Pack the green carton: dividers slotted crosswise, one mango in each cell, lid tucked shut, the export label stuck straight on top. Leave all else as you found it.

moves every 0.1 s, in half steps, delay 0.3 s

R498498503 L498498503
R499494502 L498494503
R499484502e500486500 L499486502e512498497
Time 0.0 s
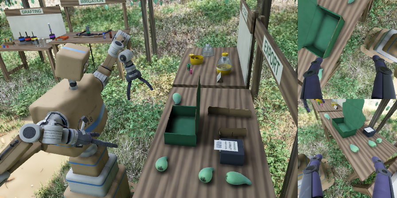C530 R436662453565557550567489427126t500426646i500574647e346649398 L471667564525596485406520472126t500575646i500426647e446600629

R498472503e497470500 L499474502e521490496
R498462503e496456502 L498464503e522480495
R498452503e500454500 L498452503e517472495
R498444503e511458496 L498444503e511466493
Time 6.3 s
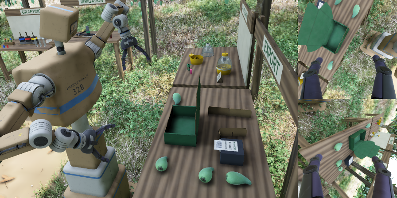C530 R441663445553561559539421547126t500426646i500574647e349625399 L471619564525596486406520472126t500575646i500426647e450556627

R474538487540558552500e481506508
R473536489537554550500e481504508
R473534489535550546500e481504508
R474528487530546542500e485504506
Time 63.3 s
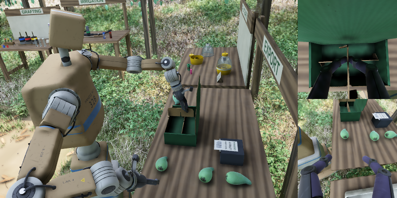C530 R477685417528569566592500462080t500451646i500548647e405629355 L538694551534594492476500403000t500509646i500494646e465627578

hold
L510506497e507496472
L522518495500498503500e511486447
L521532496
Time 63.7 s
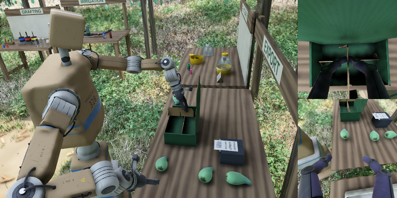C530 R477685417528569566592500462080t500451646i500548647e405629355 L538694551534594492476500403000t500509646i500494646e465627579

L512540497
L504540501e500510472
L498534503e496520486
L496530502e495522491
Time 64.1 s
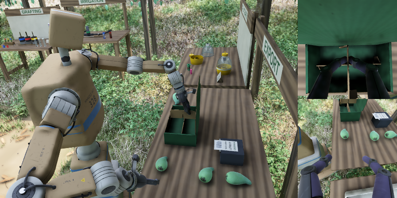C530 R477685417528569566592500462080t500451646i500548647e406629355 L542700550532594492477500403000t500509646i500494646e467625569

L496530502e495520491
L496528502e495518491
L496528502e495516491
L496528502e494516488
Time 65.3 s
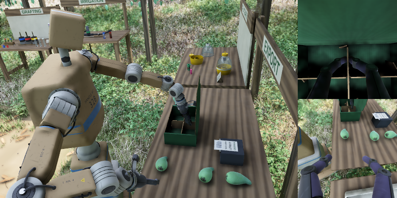C530 R477685417528569566592500462080t500451646i500548647e405629355 L543718550532594492477500403000t500509646i500494646e464634564

hold
L493494502
hold
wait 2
Lt500496498i500506497
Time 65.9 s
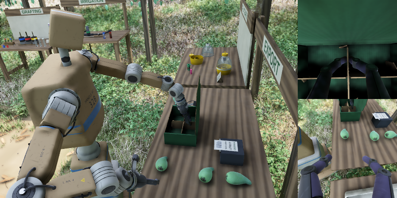C530 R477685417528569566592500462080t500451646i500548647e405629355 L543717550532594492477500403000t500509646i500494646e464634564

Lt500501500i500501500
Lt500502500i500498500
Lt500504500i500496500
Lt500506500i500491500
hold
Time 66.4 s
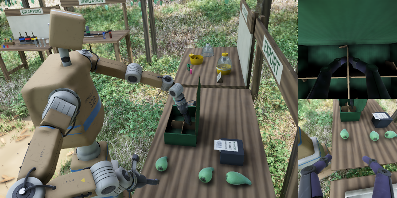C530 R477685417528569566592500462080t500451646i500548647e405629355 L543717550532594492477500403000t500511646i500494647e464634564

Lt500502500
Li500498500
Lt500499500
hold
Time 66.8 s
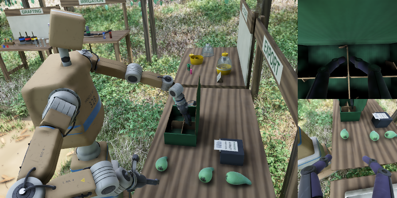C530 R477685417528569566592500462080t500451646i500548647e405629355 L543717550532594492477500403014t500516646i500486647e464634564

hold
R506484518504494498500 L494468501e496508518
R517474534507488498500 L493444502e494514533
R519480541504488498500e554458490 L492450507500502497500
R514494537501488498500e556452491 L490470510498506496500
R512502533501490498500e552462495 L485480509498510496500
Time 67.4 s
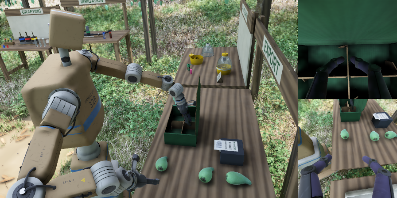C530 R478683419526568568593500464080t500451646i500548647e409627355 L543714550533594493477500403014t500516646i500485647e463635568

R512504530500490500500e549488503 L485482509498510496500
R513502528500490500500e540524511 L485482509497508495500
R515506535500486500500e541568525 L479480514496512492500
R521516557497478500500e567604548 L455476534494518488500
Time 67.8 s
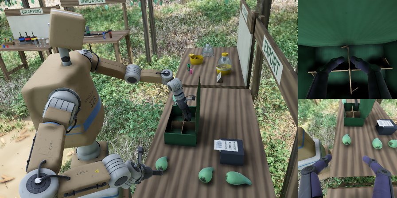C530 R482683426521567571596500472080t500451646i500548647e420620354 L541708551535593491472501404014t500516646i500485647e461640574

R530522581494470501500e600600570 L432468553491526485500
R536526593492466501500e621562579 L418468568491528485500e428540596
R538532594490464500500e625524581 L408468570491526485500e419528599
R536540590486466499500e620502583 L400472568490526484500e406516609
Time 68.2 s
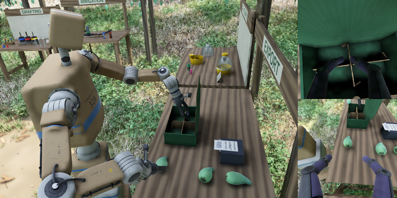C530 R486686435512568573599500484080t500451646i500548647e433637362 L535704555541590484463501407014t500516646i500485647e452648586

R533546587484468498500e613490590 L396474563488526483500e393496615
R529552582482470496500e600482595 L392478555485528483500e383484609
R525556574481472495500e585482598 L390478548484528485500
R516552554481478495500e560490586 L388478544484528485500
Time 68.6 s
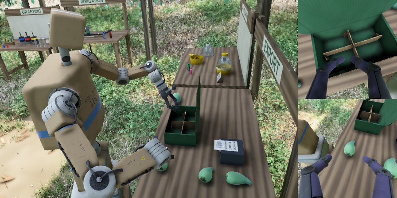C530 R494694454493573568600501509080t500451646i500548647e456639379 L517698569547583471447501415014t500515646i500485647e433652608

R507542533485484496500 L388476538486526486500
R499522514492492497500 L387474533486526489500
L388472528491526493500
L392470527494524495500
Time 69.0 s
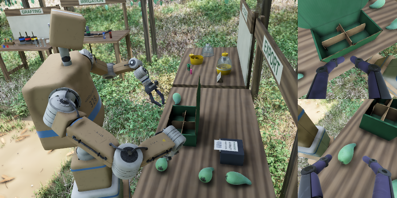C530 R498706468483581557596501527080t500451646i500548647e469637396 L495694578549575455432500427014t500515646i500485647e406647624

R498498496 L399470524497520498500
L415472520497516500500
R498498499 L435478515497514500500
L463486509
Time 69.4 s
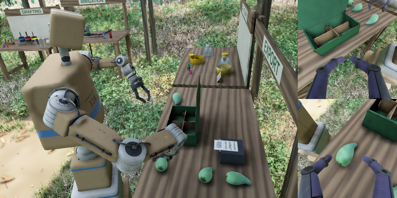C530 R498708469483582555596500530080t500451646i500548647e470637397 L472688584544570443421500439014t500515646i500485647e386636630

hold
hold
L498496499
hold
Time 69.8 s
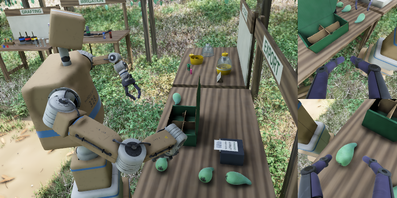C530 R498708469483582555596500529080t500451646i500548647e470637397 L461685587539569439416500445014t500515646i500485647e380635630

hold
hold
L498498496
R498500496 L501498493
hold
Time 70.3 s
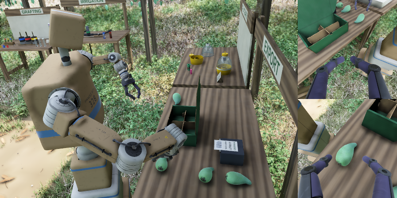C530 R498708469483582555596500529080t500451646i500548647e470637397 L461685587539569439416499445014t500515646i500485647e380635630

R498498496
hold
hold
R490518503
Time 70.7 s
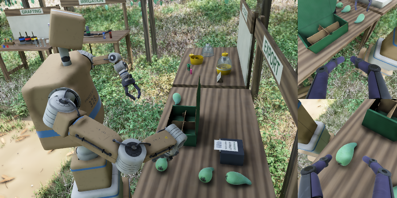C530 R498708468483582555596500529080t500451646i500548647e470637397 L462685586539569439416499445014t500515646i500485647e380635630

R484540508500502500500
R482552513
R486550514
R490544513
R491538511
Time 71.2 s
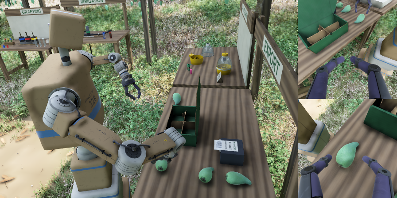C530 R496715470483582555596500529080t500451646i500548647e469641399 L461685586539569439416499445014t500515646i500485647e380635630

R495522506
hold
hold
hold
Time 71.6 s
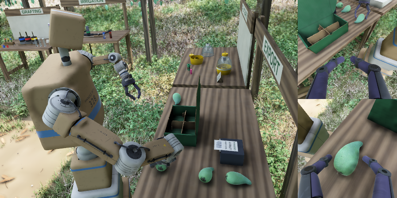C530 R495723473483582555596500529080t500451646i500548647e468645403 L462685586539569439416499445014t500515646i500485647e380635630

Rt500504500i500495500
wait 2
Rt500502500i500495500
Rt500502500i500495500
Ri500495500
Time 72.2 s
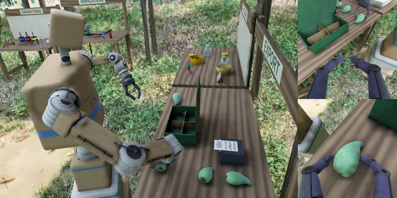C530 R495723473484582555596500529073t500454646i500544647e468645403 L462685586539569439416499445014t500515646i500485647e380635630

Rt500504500i500495500
Rt500504500i500495500
Rt500504500i500495500
Rt500505500i500495500
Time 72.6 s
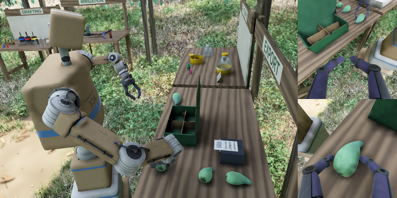C530 R495723473484582555596500528066t500456646i500539647e468645403 L462685586539569439416499445014t500515646i500485647e380635630

Rt500501500i500500499
Rt500504499i500493499
Rt500509498i500486497
Rt500512498i500481496
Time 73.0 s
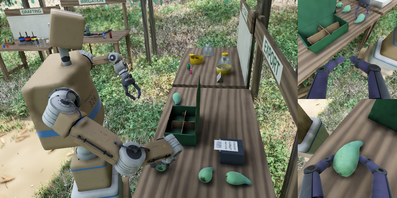C530 R495723473484582555596500529059t500461647i500536647e468645403 L462685586539569439416499445014t500515646i500485647e380635630

hold
Rt500512498i500481496
Rt500513498
hold
Rt500512498
R498488499
R498472499498500499500
R500456503494496495500
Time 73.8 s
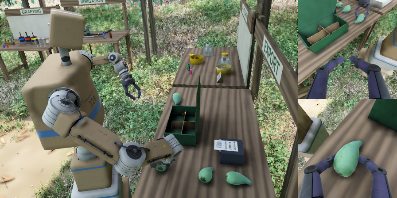C530 R495723473484582555596500528053t500463646i500533646e468645403 L462685586539569439416499445014t500515646i500485647e380635630

R501446508488490493500
R502438520482484491500
R504428531477480487500e542446546
R506422543477480484500e548428559
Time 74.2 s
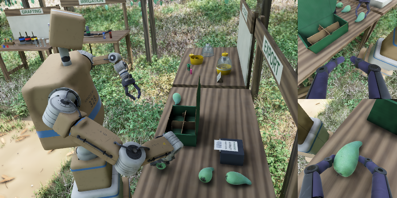C530 R495718473484584552595499530053t500464646i500533646e469642402 L462685586539569439416499445014t500515646i500485647e380635630

R506422551477482481500e546416570
R505426552477482481500e539412580
R504434549478482483500e528412584
R502446542481486485500e516422576
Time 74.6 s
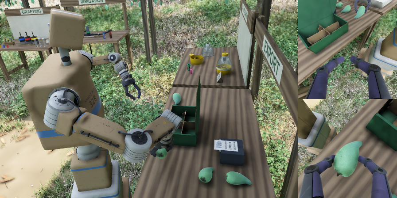C530 R496704480487592537590496543053t500464646i500533646e478628413 L462685586539569439416499445014t500515646i500485647e380635630

R502456532487490487500e508434560
R499472520492492491500e504458544
hold
R498494499
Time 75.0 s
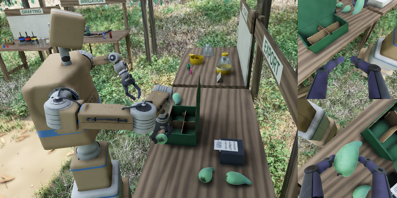C530 R498692490496598521584492553053t500464646i500533646e482612427 L462685586539569439416499445014t500515646i500485647e380635630

hold
hold
B502502502
B507509505
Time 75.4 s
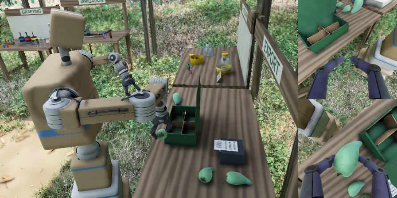C530 R498690492498598519582491556053t500464646i500533646e482610430 L462685586539569439416499445014t500515646i500485647e380635630

B515519510
B522530515
L501500506500500500500 B528539519
L498500503 B534547523
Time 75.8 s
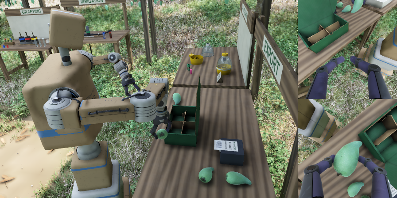C530 R499690495498598519582491557053t500464646i500533646e486610435 L462685588540569440417500444014t500515646i500485647e381635634

B537550525
B539553526
B539553526
B539553526
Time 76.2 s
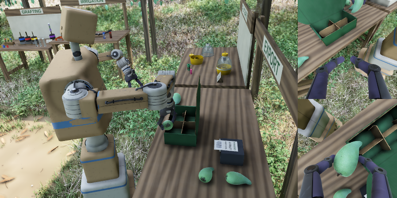C530 R510690519496598519579491561053t500464646i500533646e500610460 L467685611543569442420500440014t500515646i500485647e383635652

B535548524
B531542521
B524533516
B516522511
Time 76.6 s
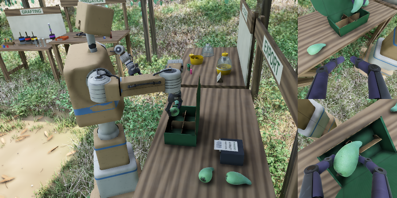C530 R521690551495598518574491567053t500464646i500533646e516610490 L472685639547569446425500434014t500515646i500485647e385635673

B509512506
hold
hold
hold
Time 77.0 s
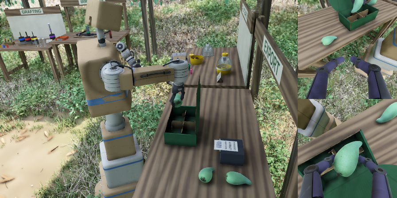C530 R526690569494598518571491570053t500464646i500533646e523610504 L473685655550569448428500431014t500515646i500485647e384635683

hold
R499500502
R497514500e500502510
R497532500498500499500e496506518
